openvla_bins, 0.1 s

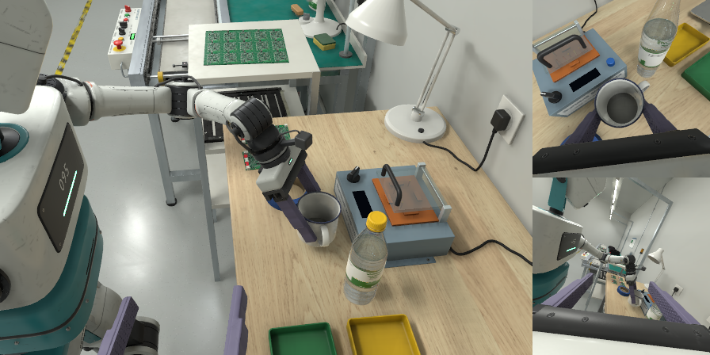R -98 150 518, 6 -62 78, 97 -15 -20, 128. L 102 88 912, 50 75 43, -36 63 -69, 81. Camera 1648, 0 -73 -68

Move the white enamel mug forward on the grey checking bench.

128 128 128 128 128 128 255 116 130 129 128 128 128 134
